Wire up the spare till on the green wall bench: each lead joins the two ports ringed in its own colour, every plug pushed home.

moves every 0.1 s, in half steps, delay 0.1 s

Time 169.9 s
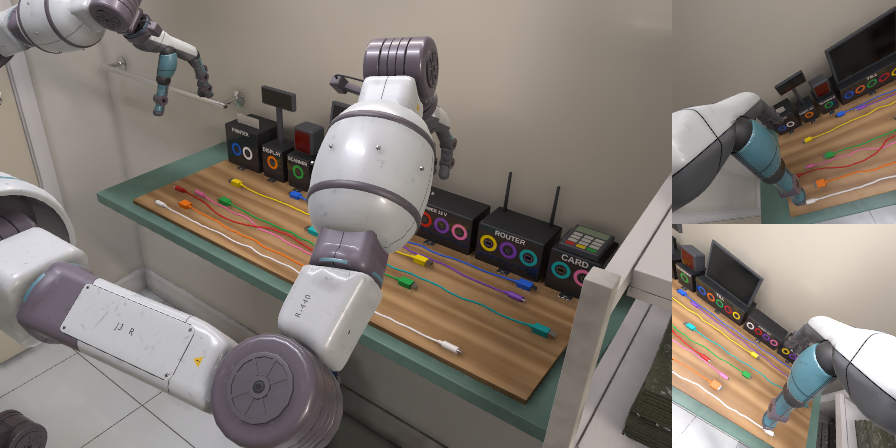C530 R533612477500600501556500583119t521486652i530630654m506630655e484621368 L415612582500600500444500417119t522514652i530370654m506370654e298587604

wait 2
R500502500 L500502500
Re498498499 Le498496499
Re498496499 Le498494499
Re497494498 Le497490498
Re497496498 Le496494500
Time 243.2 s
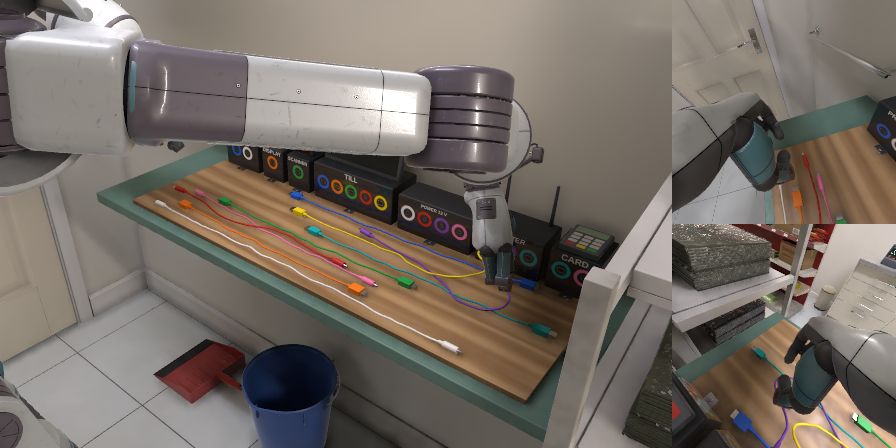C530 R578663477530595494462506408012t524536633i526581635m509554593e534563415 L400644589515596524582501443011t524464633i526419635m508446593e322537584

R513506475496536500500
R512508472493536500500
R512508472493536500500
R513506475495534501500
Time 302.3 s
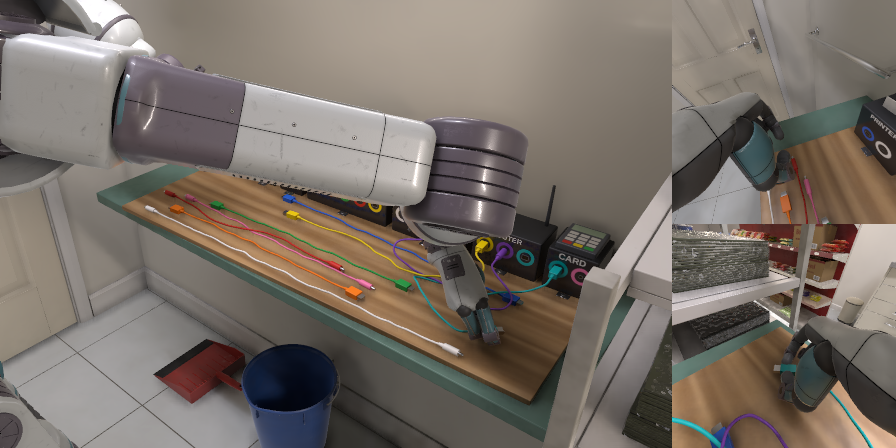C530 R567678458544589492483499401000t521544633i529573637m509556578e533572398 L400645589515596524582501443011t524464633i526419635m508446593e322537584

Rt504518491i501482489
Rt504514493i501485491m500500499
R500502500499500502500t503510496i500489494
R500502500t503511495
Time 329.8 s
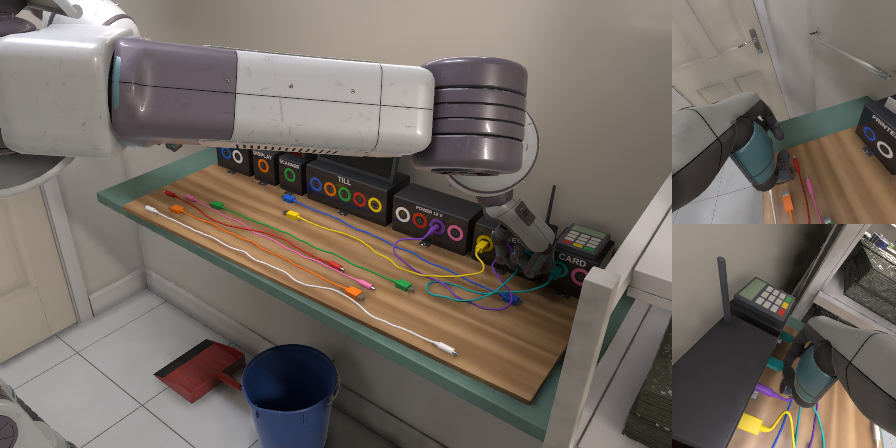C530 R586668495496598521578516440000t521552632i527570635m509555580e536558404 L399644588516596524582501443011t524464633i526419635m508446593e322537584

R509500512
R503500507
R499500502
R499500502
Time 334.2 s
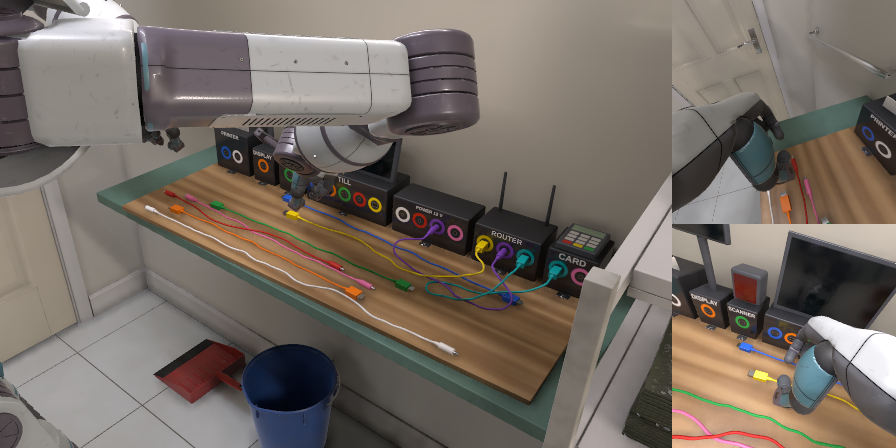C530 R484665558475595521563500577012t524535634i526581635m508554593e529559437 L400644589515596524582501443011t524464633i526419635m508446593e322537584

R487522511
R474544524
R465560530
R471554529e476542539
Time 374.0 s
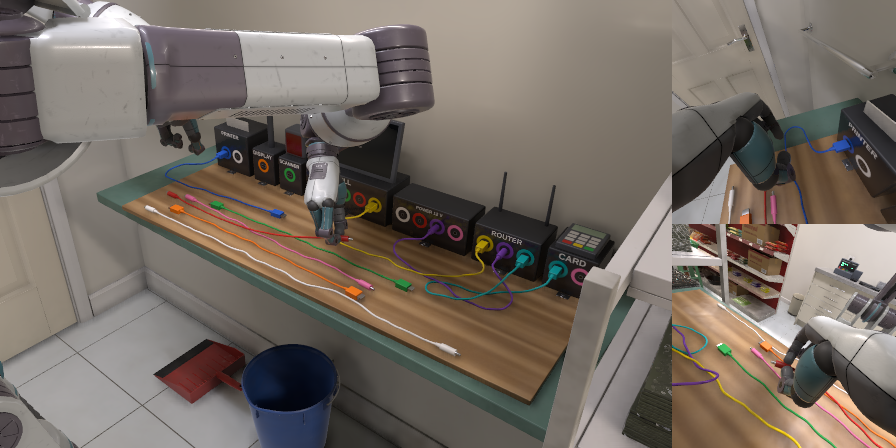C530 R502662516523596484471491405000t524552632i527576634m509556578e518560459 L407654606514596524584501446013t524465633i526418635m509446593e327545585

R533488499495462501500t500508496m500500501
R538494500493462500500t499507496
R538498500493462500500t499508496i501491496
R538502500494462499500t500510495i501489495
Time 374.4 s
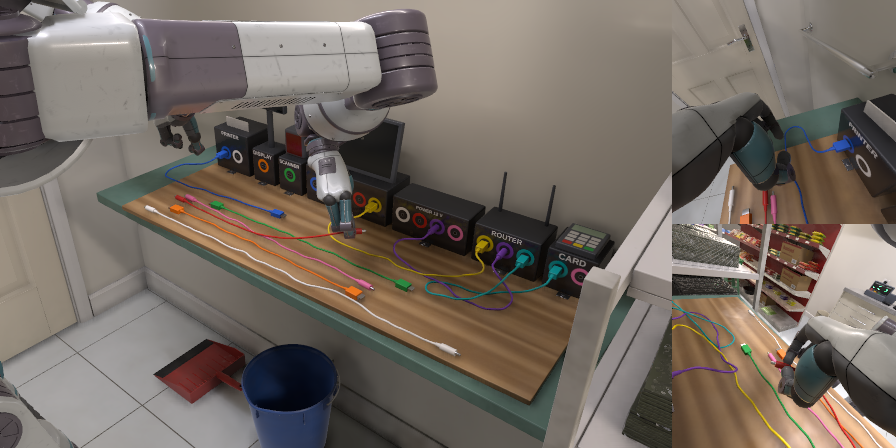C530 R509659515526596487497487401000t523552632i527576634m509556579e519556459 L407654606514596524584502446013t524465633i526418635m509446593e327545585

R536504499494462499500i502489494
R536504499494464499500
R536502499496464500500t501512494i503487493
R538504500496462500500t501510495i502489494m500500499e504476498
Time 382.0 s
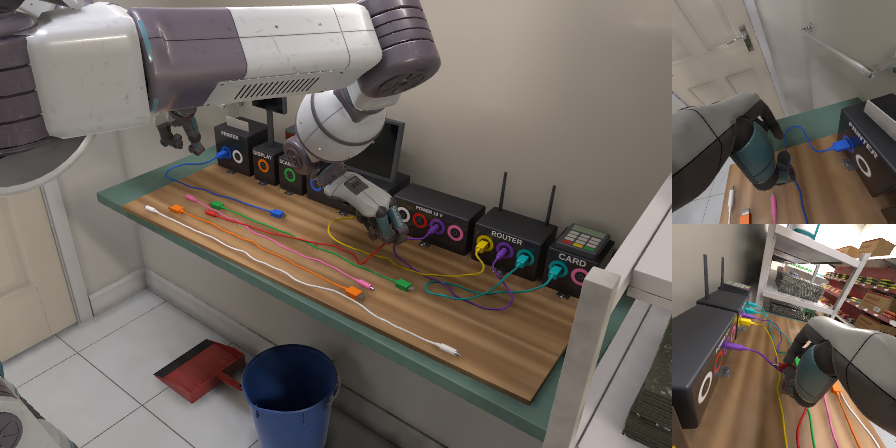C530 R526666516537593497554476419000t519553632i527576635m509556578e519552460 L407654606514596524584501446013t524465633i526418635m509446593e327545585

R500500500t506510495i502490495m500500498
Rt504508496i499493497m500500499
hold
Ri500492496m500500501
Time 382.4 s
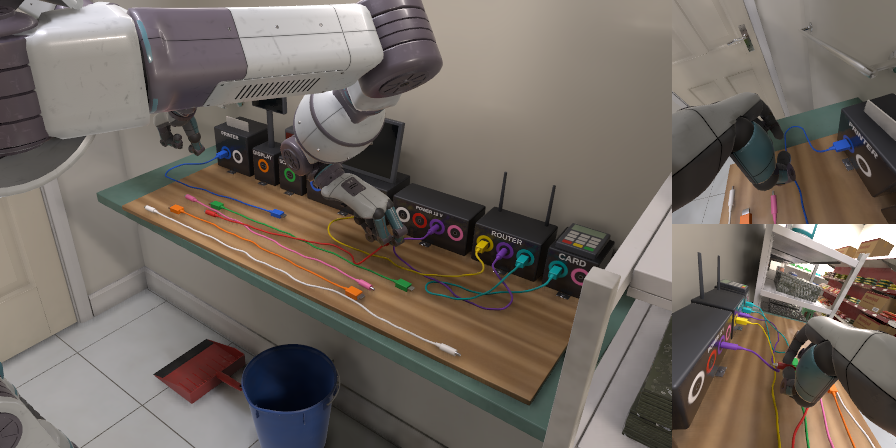C530 R526666516537593496554475419000t520552633i527576635m509556577e519552460 L407654606514596524584502446013t524465633i526418635m509446593e327545585

R502500504
R515502521500496500500
R532506540500494500500
R543506557500492500500
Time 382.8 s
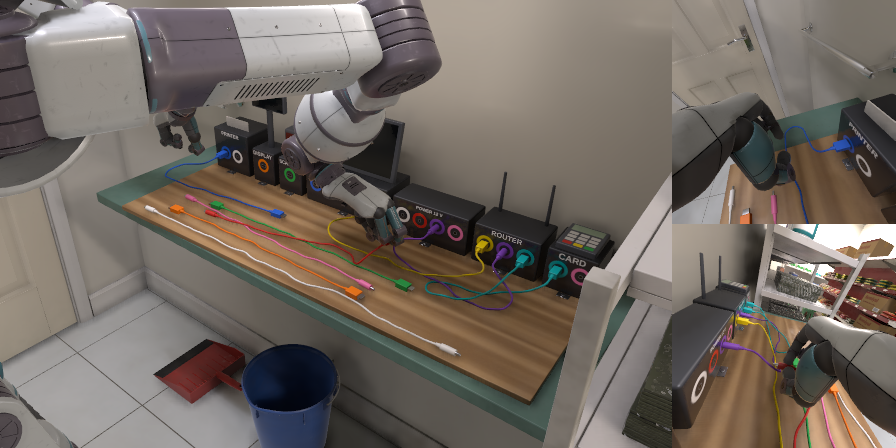C530 R529667520537593497555475420000t520552633i526576635m509556578e518553462 L407654606514596524584502446013t524465633i526418635m509446593e327545585

R547508561500492500500t503510494i502489494m500499501
R541506556500492500500t504512493i503487493
R534506544500494500500t504514492i503485492
R523502531t504516491i503483491
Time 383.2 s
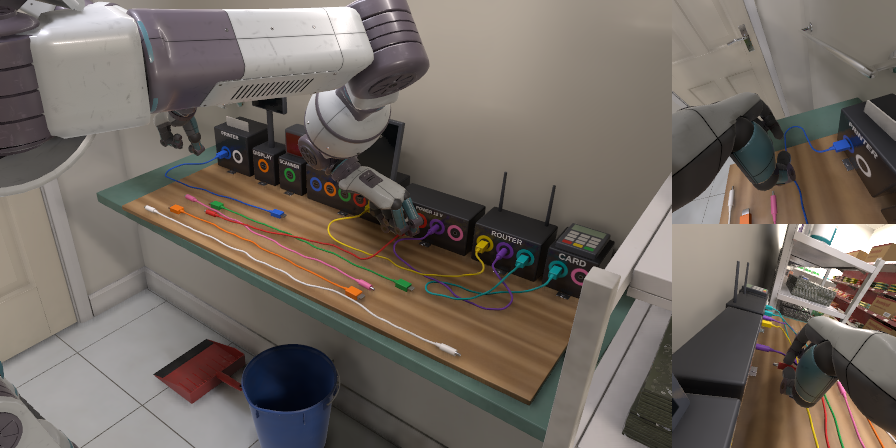C530 R536668530536593497559475423000t520552632i527576635m509556578e514555467 L407654606514596524584502446013t524465633i526418635m509446593e327545585

R515500518t505518489i503482489
Ri503482490
Rt505513492i503486492m500501499
R500500500t503509495i502489494m500501498
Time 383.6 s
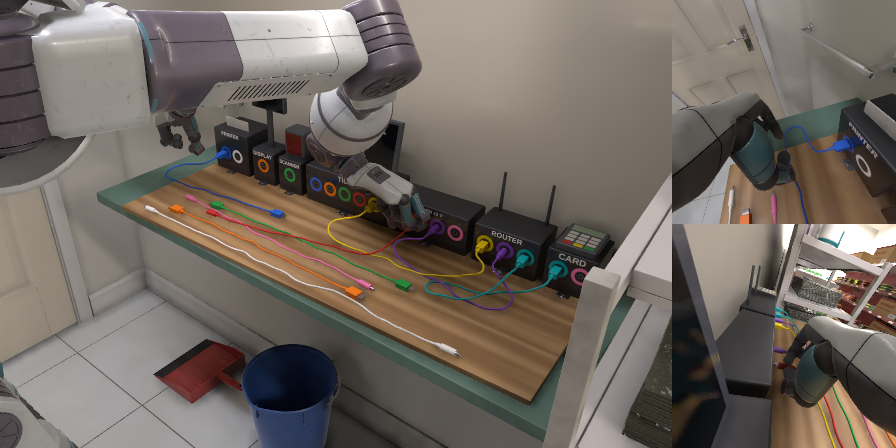C530 R539668533536593498559475424000t519553632i526576635m509555579e513556468 L407654606514596524584502446013t524465633i526418635m509446593e327545585

Rt503507496i502491495
R502500501501498498500i502491496m501500500
R502500504502492497500m500500501
R504500505505486496500
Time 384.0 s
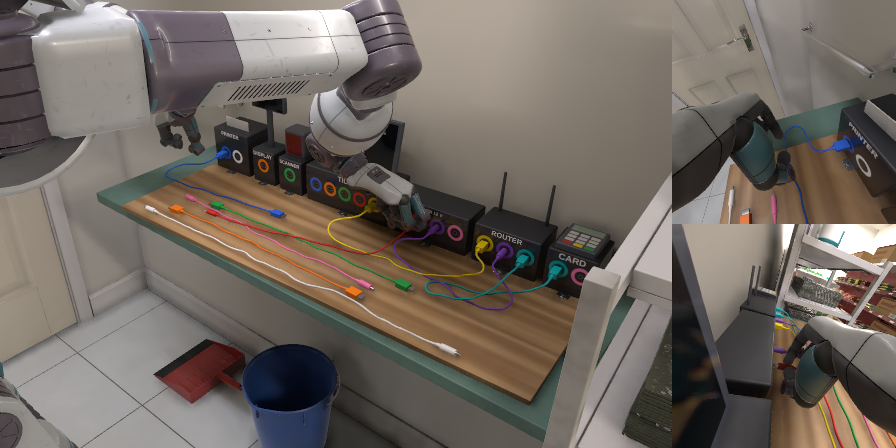C530 R539668533537593499560475424000t519552632i527576635m509556577e513556468 L407654606514596524584501446013t524465633i526418635m509446593e327545585

R503500507504488498500
R504500505
R503500507
R506500506
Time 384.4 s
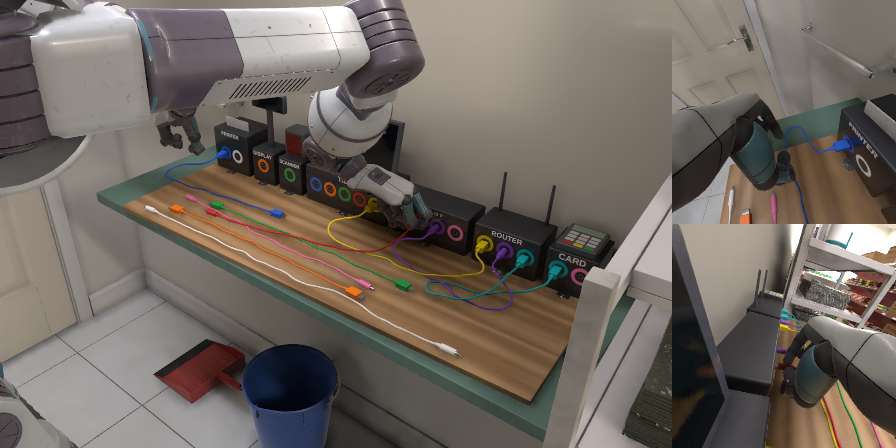C530 R540668535539592503564475428000t519552632i527576635m509556578e514555467 L407654606514596524584502446013t524465633i526418635m509446593e327545585

R506500509
R506500509t503510495i502490494e501510498
R506500509t503512494i502487493m500499501e502510497
Rt504513493i502485492
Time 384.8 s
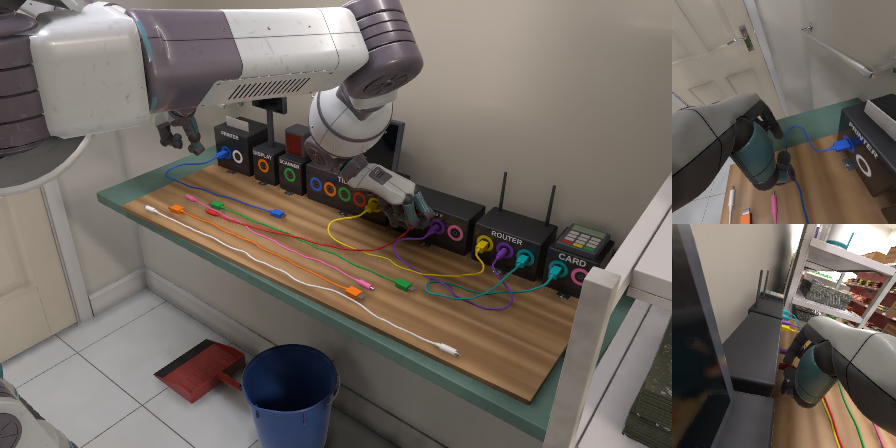C530 R541668535539592503564475427000t519552632i528576635m509556578e514556467 L407654606514596524584501446013t524465633i526418635m509446593e327546585

Rt505515492i503483491
Rt506517491i504481490
Rt506517490i503480488
Ri498483491
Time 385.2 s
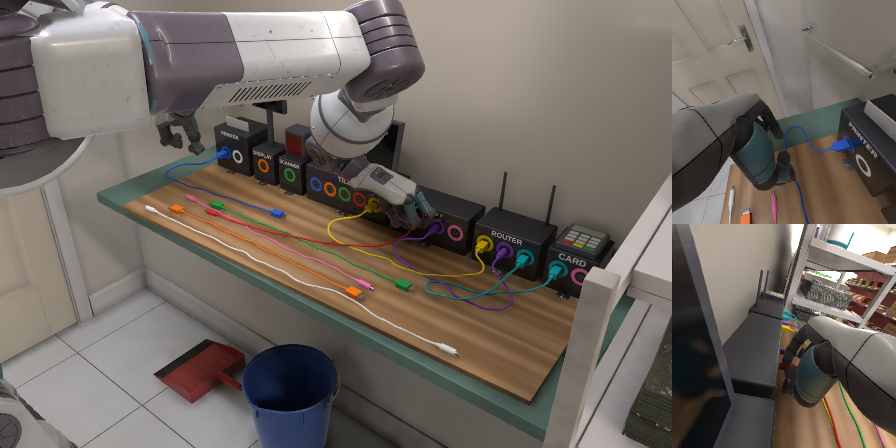C530 R542668535539592503564475427000t518556631i537574634m509556579e514556466 L407654606514596524584502446013t524465633i526418635m509446593e328545585

Rt510517490i492485492
Rt514518489i496484491 L499502502498500499500
R499502502t515514492i498485492m500501499
R502500501t516513493i502487492m500501498
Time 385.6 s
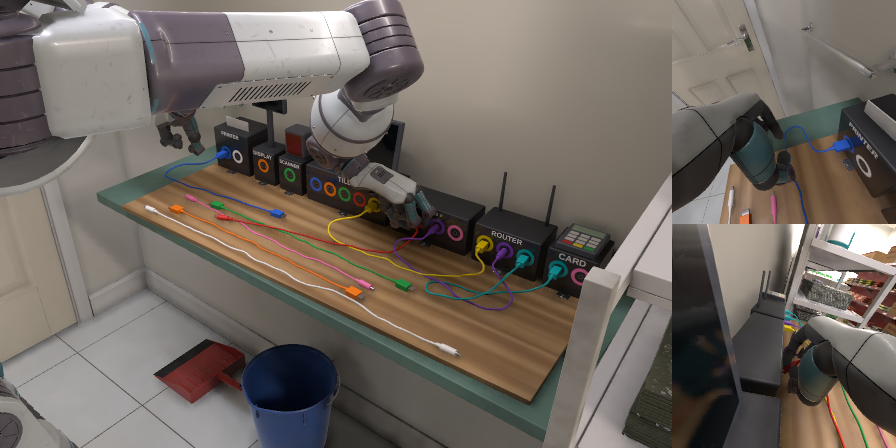C530 R541668537539592503564475428000t510556631i527573635m509556579e514556467 L406655607514596524584501446013t524465633i526418635m509446593e327546585

R506500506t515510495i501491494
R510500511i496493495
R511500513m500500501
R512498514t514513493i501488493
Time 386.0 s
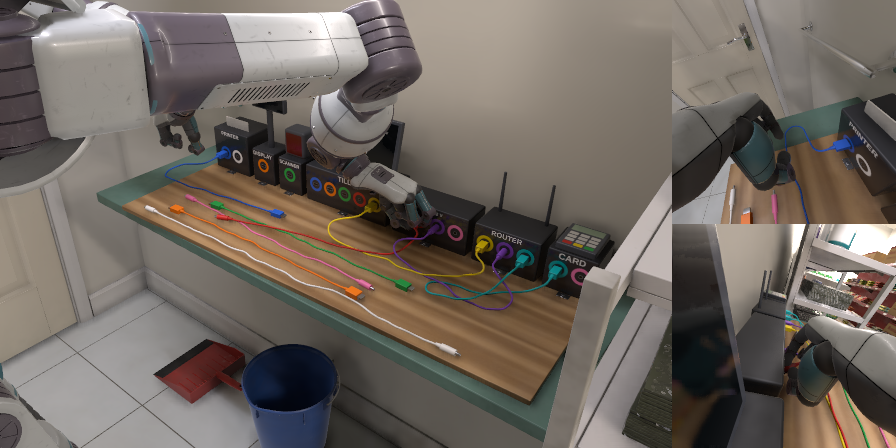C530 R542669537538592503564475428000t511556631i528573635m509556577e513557468 L407654606514596524584501446013t524465633i526418635m509446593e327546585

R511500513t515515491i501486491
R507502511t516516490i502484490
R501502503t517514492i503483491m500499501
R497500498i504483490m500499502
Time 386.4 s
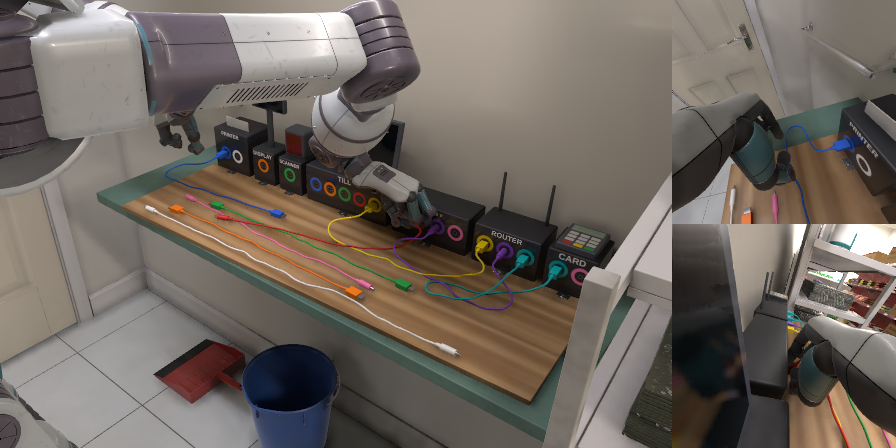C530 R543669538539592503565476428000t509557630i528572635m509556578e513557468 L407654606514596524584501446013t524465633i526418635m509446593e327545585

R498500496t518515491i503482490
Ri504482489
Rt518519491i503485490 L500500500
Rt516511494i500489493m500500498
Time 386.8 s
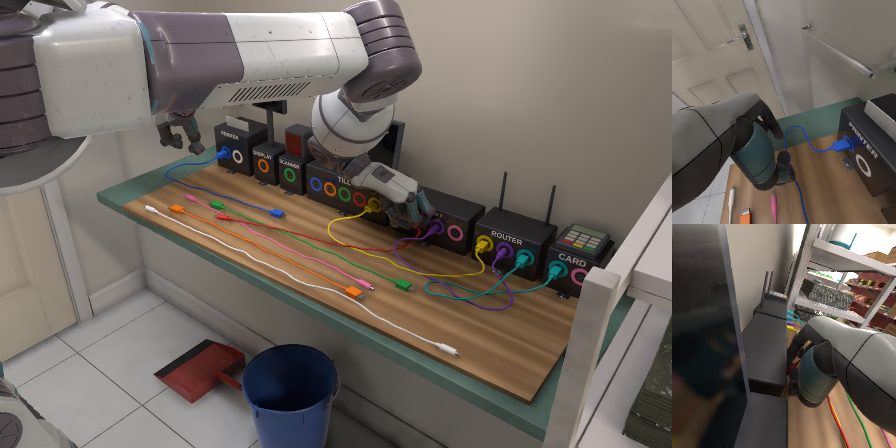C530 R542669537539592503564476428000t510555631i529569635m509556580e513557468 L407654606514596524584501446013t524465633i526418635m509446593e327546585

Rt516509495i500491494
Rt514506496i498492495m500500499
Rt516515494i502489493
Rt516519492i502487492
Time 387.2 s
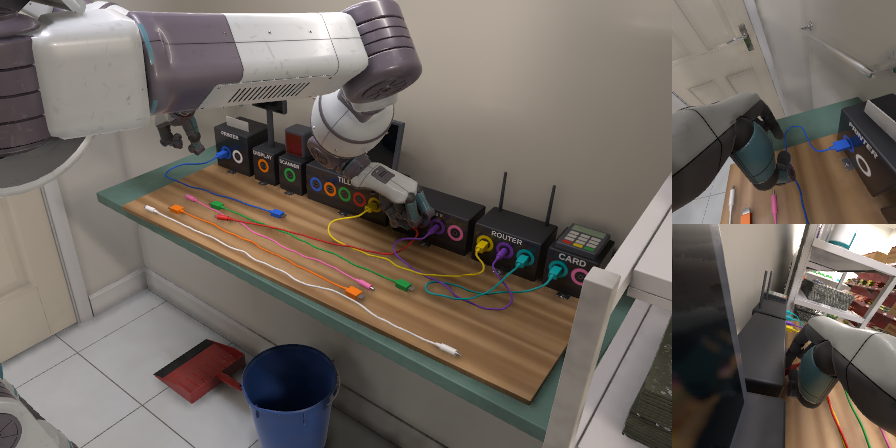C530 R542669537539592503565475428000t511553632i528570636m509556578e513557468 L407654606514596524584501446013t524465633i526418635m509446593e327545585

Rt516520491i502485491
Rt516520489i502484489
Rt516521488i502482487
R501500503t516520488
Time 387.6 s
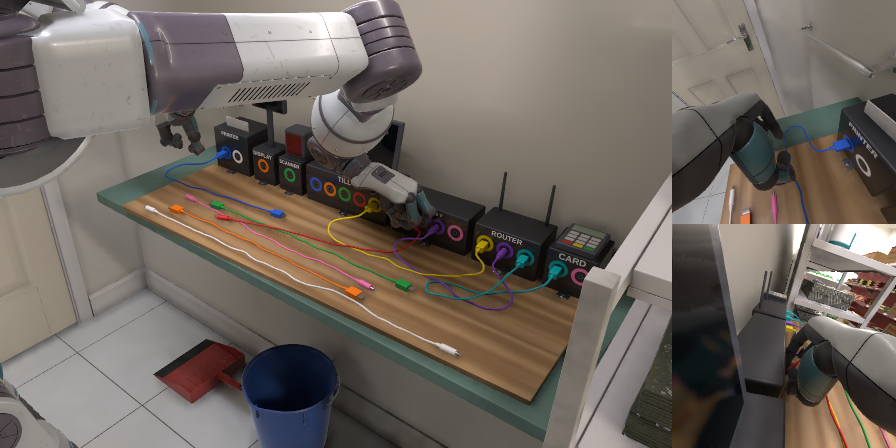C530 R542668537539592503565476428000t510555632i528571636m509556579e513557468 L407654606514596524584501446013t524465633i526418635m509446593e327545585

Ri504481487m500500501
hold
R496498495t517518489i503483488
R485496479t516515492i502486491m500501498
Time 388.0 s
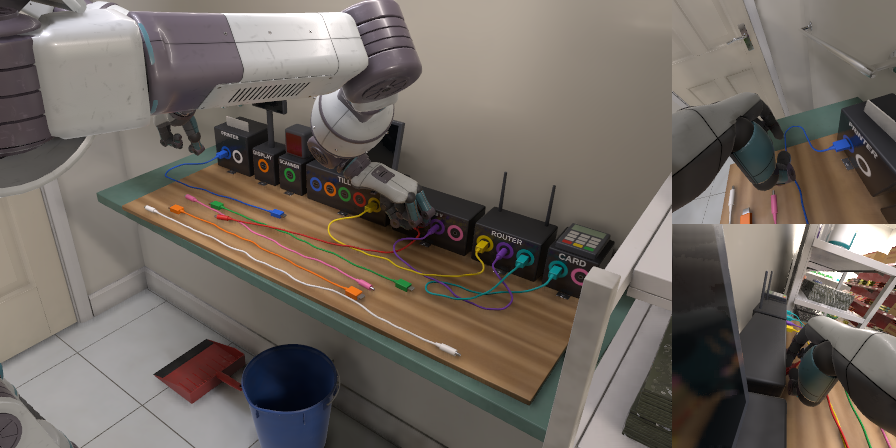C530 R542668537539592503564476428000t510555632i528571636m509556579e513557468 L407654606514596524584501446013t524465633i526418635m509446593e327545585

R475494464t516511495i502490493m500501497
R468492452497496501500t516509497i502493495
R467492450495494504500t516510496i502492494m501500500
R467494450494492506500t513512495i501489494m500500501
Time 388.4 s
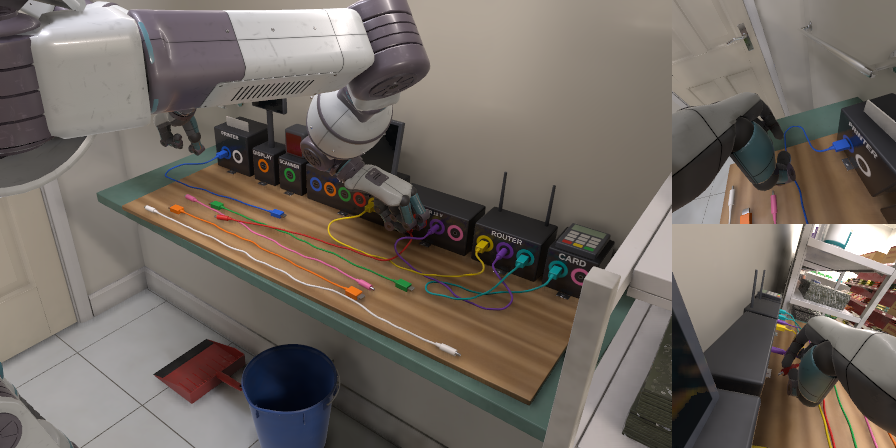C530 R537667530538592503566475429000t513554633i528573637m509557577e517553462 L407654606514596524584501446013t524465633i526418635m509446593e327545585

R472494455494492506500t510513493i501487492
R476494462495492504500t510514492i501485491
R482496472495496504500t512516491
R491500485496498502500t512517491i503484491m500499501
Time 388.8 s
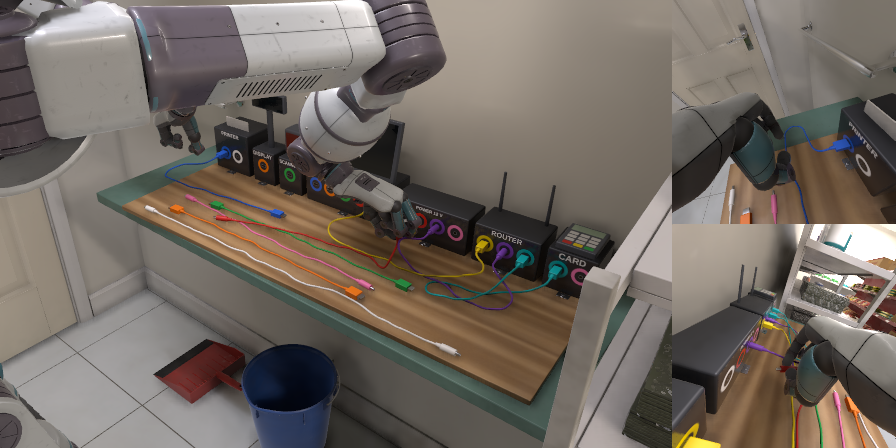C530 R531666521535594503571475434000t514553633i526573637m509557578e520550457 L407654606514596524584501446013t524465633i526418635m509446593e327545585

Rt512516492i503485491
R500500500t511512494i502489493
Rt511509496i502492495
hold
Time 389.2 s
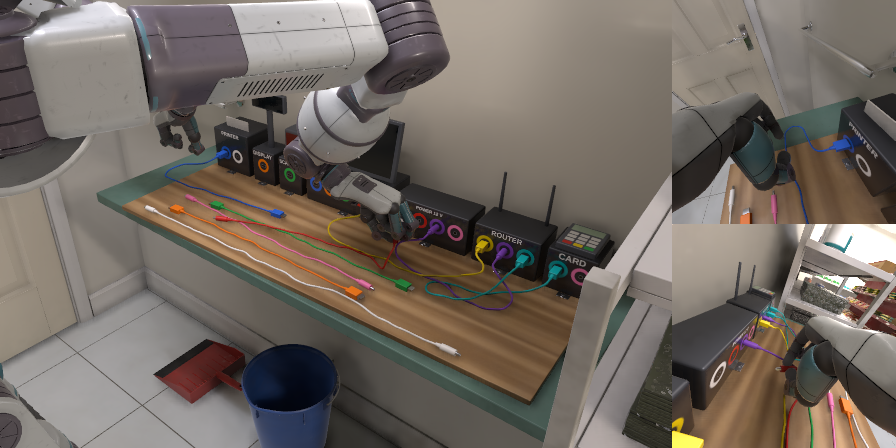C530 R530666520535594501571475434000t515553634i526574637m509556579e520550457 L407654606514596524584501446013t524465633i526418635m509446593e327545585

hold
hold
hold
hold
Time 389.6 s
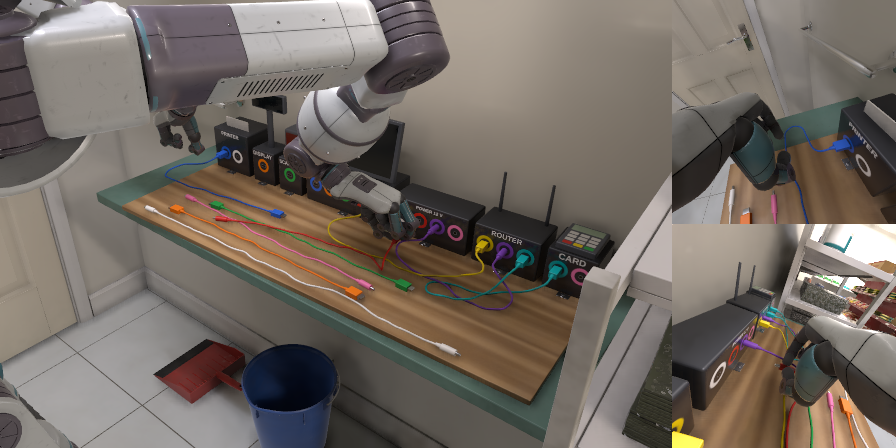C530 R530666520535594501571475434000t521552634i527575637m509556579e520550457 L407654606514596524584501446013t524465633i526418635m509446593e327545585

hold
R492498516502500501500t504512494i501489494
R483496536504500505500t505514493i502487493
R471494559508500510500i502486493
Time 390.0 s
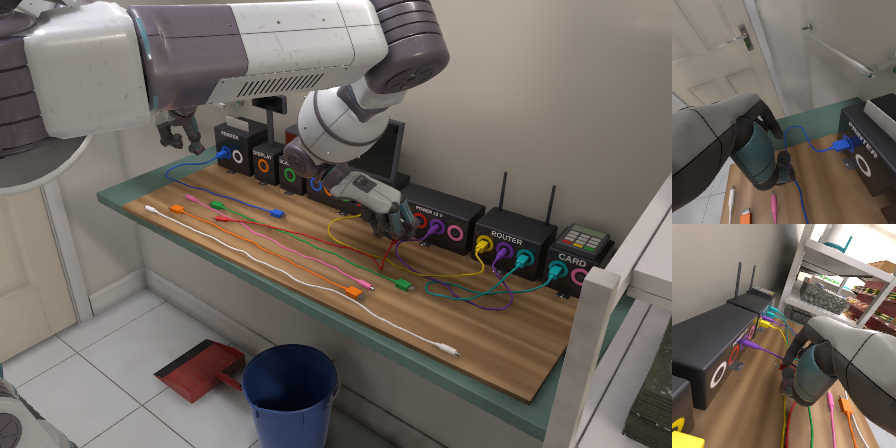C530 R529666522534594502571476434000t521552634i526575637m509556579e519550459 L407654606514596524584501446013t524465633i526418635m509446593e327545585

R466496571512500512500
R467510569514500516500
R474526554514500516500t506516491i503484491
R488544530513500513500t506518490i504482490
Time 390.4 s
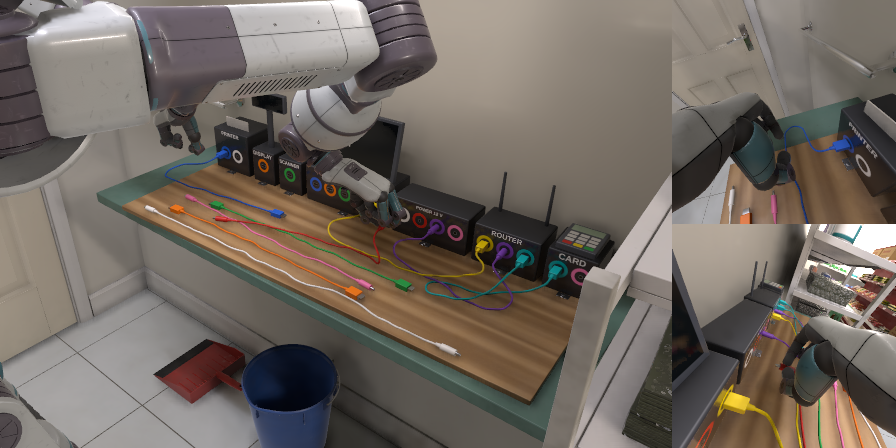C530 R523667536525596509573487432000t521552635i526575638m509556579e517553463 L407654606514596524584501446013t524465633i526418635m509446593e327545585

R496552510512498512500t506520488i504480488
R502550497508498510500t507522487i504478487
R502536497507500507500t507523485i501477485
R501520498i501477486
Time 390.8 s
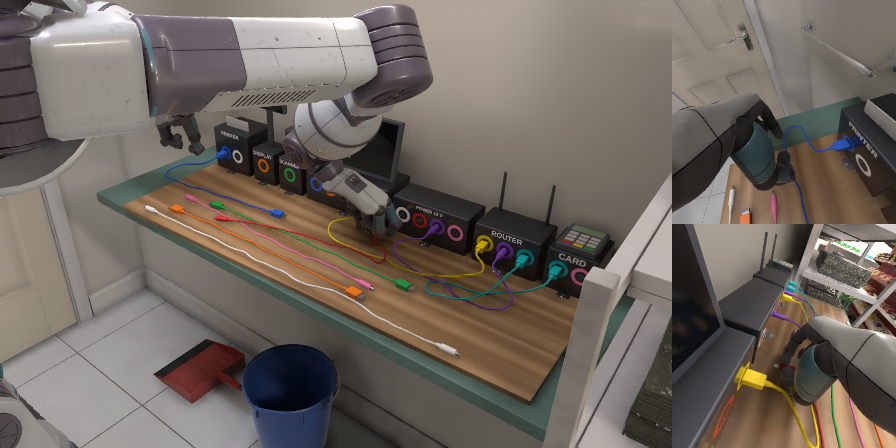C530 R522676538518597516574497432000t521553635i529575637m509556579e517559461 L407654606514596524584501446013t524465633i526418635m509446593e327545585

Rt507519488i503480488m500501499
Rt505515491i502484491m500501498
Rt506514492i503486492
Rt506515492i503484492m501500500
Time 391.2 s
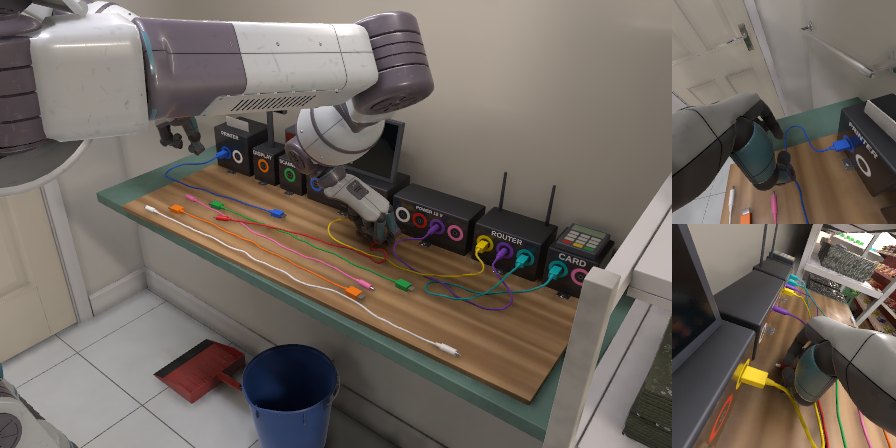C530 R522678538517597517573499432000t520553634i526575637m509557577e517559461 L407654606514596524584501446013t524465633i526418635m509446593e327545585

Rt505510494i502487493m500499503
Rt504498497i501495496m500497509
Rt503487500i500502497m499498513
Rt503486500i500504498m500499511
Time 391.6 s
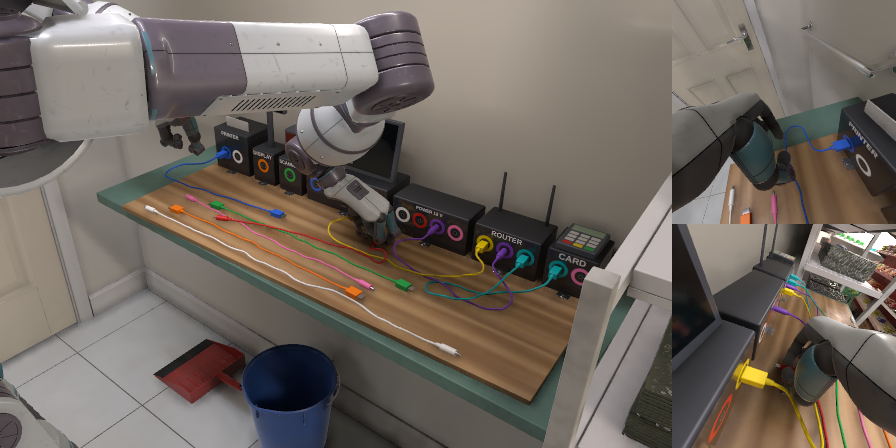C530 R522678538517597517573499432000t522550634i526575636m509554583e517560461 L407654606514596524584501446013t524465633i526418635m509446593e327546585

Rt502487501m500501508
Rt501490499m500500503
Rm500500502
hold
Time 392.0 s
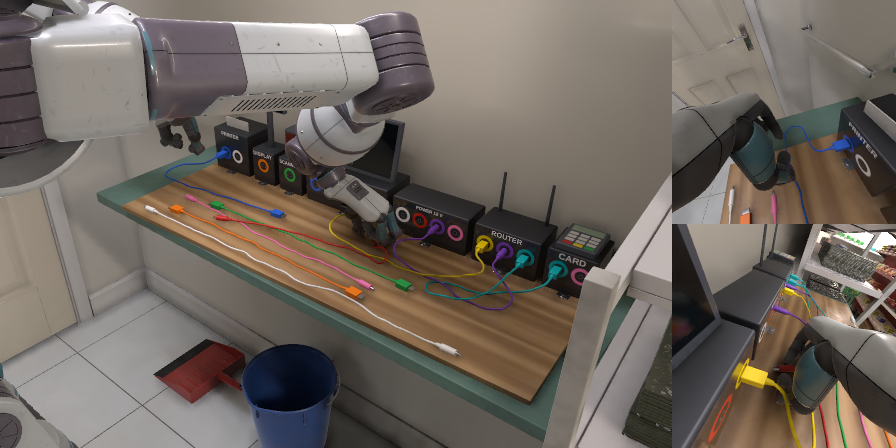C530 R522678538517597517573499432011t525535633i526579635m509554592e517559461 L407654606514596524584501446013t524465633i526418635m509446593e327545585

hold
Rt500501500
hold
Rt500502500
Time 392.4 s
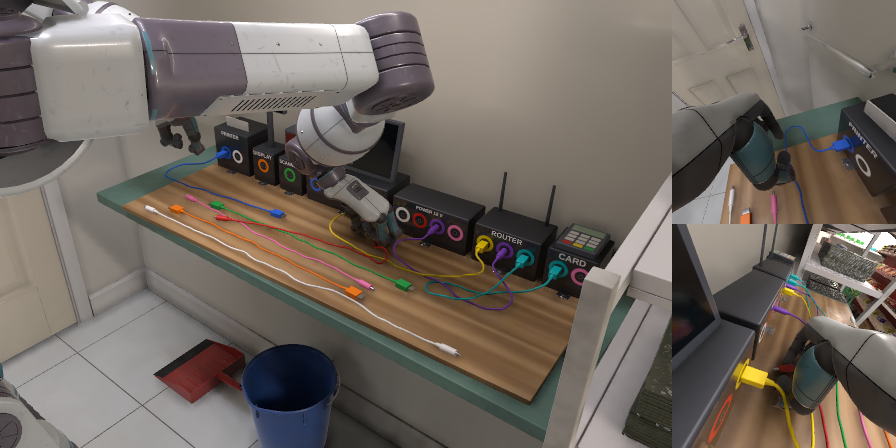C530 R522678538517597517573499432012t525534633i526579635m509554593e517559461 L407654606514596524584501446013t524465633i526418635m509446593e327545585

R498502492503500499500t500502500
R496504484505500496500
R496504484505500496500t500502500
hold
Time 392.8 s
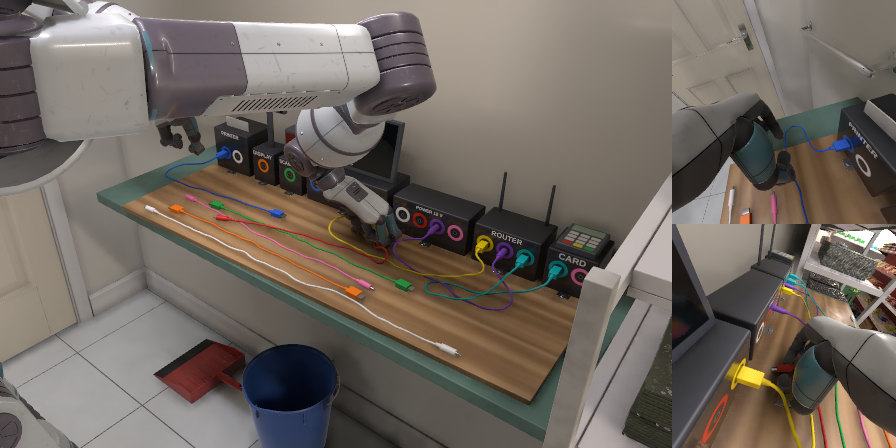C530 R521678536519596519573499432010t525536633i526579635m509554593e518559459 L407654606514596524584501446013t524465633i526418635m509446593e327546585

hold
R500500500
R500500500500498500500
R501500498500488500500
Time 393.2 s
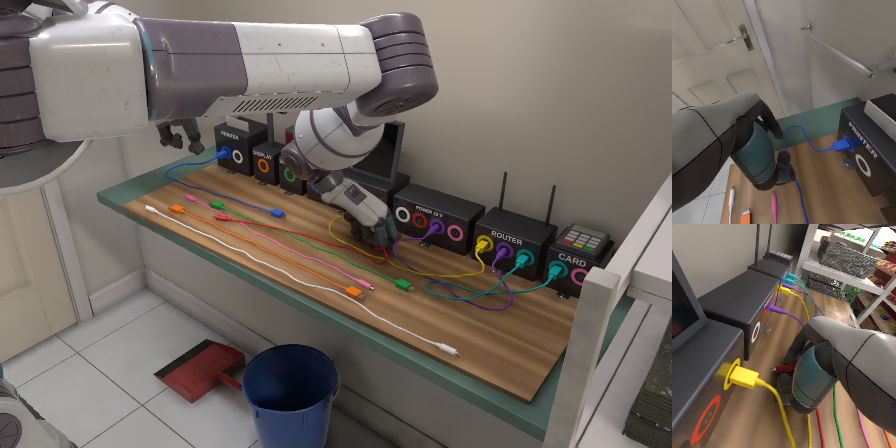C530 R521678536519596520573499432009t525537633i526579635m509554593e518559459 L407654606514596524584501446013t524465633i526418635m509446593e327545585

R505500496500474500500
R504502493500464500500e521500461
R504502493500462500500e523502455
R503504495500462500500e521496461
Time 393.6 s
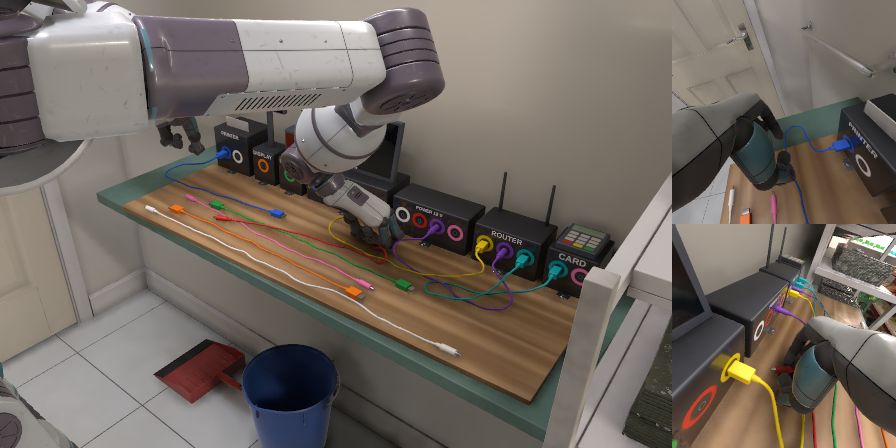C530 R521678535515596523585499447009t525537633i526579635m509554593e522559453 L407654606514596524584501446013t524465633i526418635m509446593e327545585

R504500498500462500500
R502504497502474501500
R501506498
R500508500t499500501
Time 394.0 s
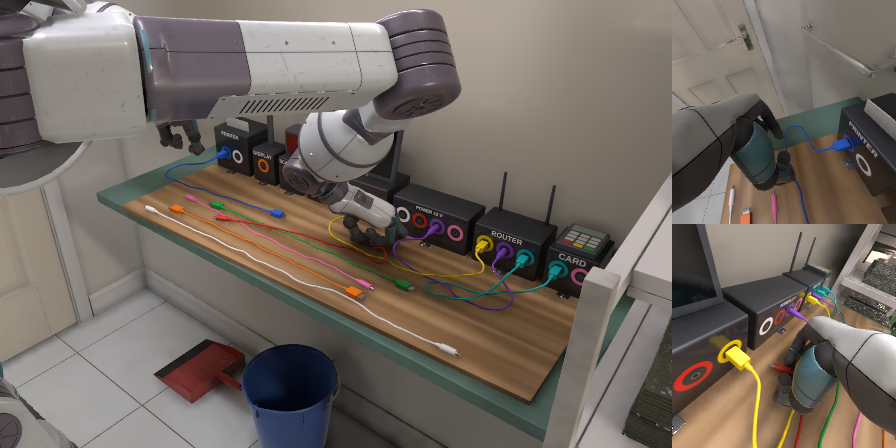C530 R522679535510596526594499466009t525538633i526579635m509554593e524556449 L407654606514596524584501446013t524465633i526418635m509446593e327545585

hold
Rt499500500i500498499
Rt500505499i501494498m500500497
R503506499498500499500t500509497i502489496m500499496
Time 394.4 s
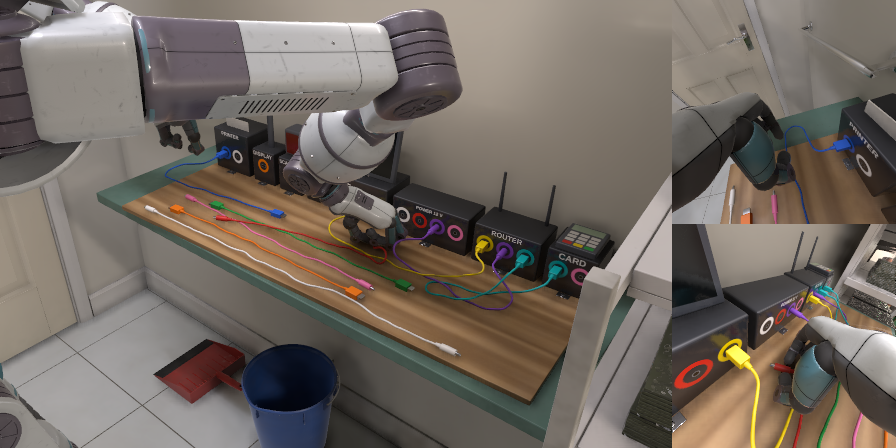C530 R522679535510596527594500467007t525539632i526578635m509554593e524557448 L407654606514596524584501446013t524465633i526418635m509446593e327546585

R503502499493500500500t501517493i503484492
R503496499486500503500t502523489i504480489m500500496e497504505
R502494501486502503500m500500496
Rt502517492i503484493m500500496
